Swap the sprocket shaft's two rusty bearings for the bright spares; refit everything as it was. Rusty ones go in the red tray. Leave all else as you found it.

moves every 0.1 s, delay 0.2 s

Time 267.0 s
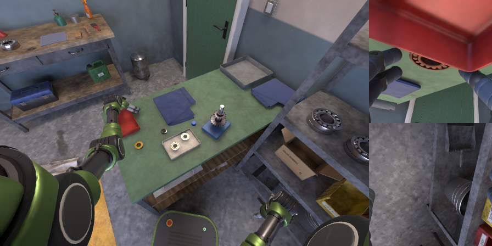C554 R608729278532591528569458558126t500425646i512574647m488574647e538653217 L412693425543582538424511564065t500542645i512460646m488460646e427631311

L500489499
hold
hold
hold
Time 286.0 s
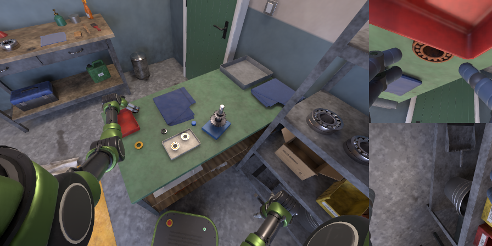C554 R608729278532591528569458558126t500425646i512574647m488574647e538653218 L412691425543582538424510564065t500542645i512460646m488460646e428631310

L500498499
L500498499
hold
L500502499
L500509499
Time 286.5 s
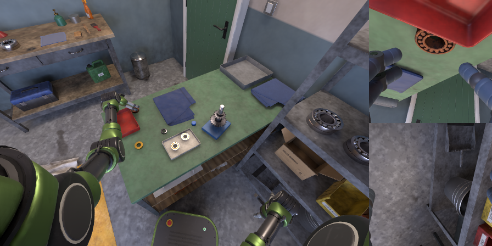C554 R608729278532591528569458558126t500425646i512574647m488574647e538653218 L412690425543582538424510564065t500542645i512460646m488460646e428632310

L500515499
L501519498
L501518499
L501515498
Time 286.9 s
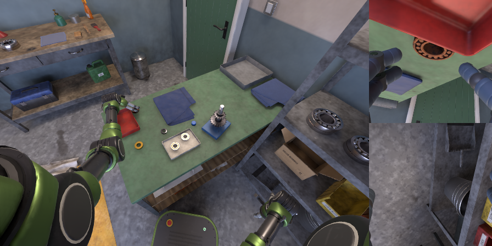C554 R608729278532591528569458558126t500425646i512574647m488574647e538653218 L412695424543582538424511564065t500542645i512460646m488460646e427631311

L501510499
hold
L500502499
hold
